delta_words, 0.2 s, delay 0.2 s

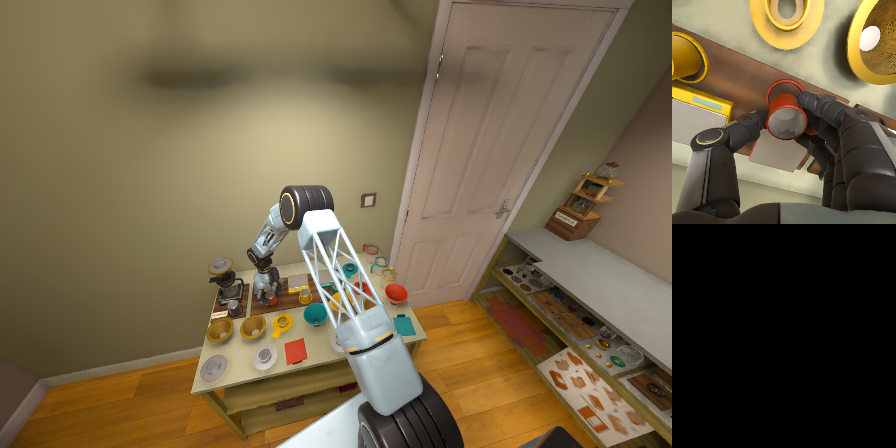R -321 925 705, 0 100 -1, -85 -1 -53, 47, tips 0 -33 176, 30 25 177, 0 37 179, -30 26 177. Base. Camera 1000, 0 58 82, 100 0 0

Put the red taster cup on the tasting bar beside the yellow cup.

R down 6 near 1 tipaway 0 close 15t500506499i500500500m500489498r500501500 B500500500
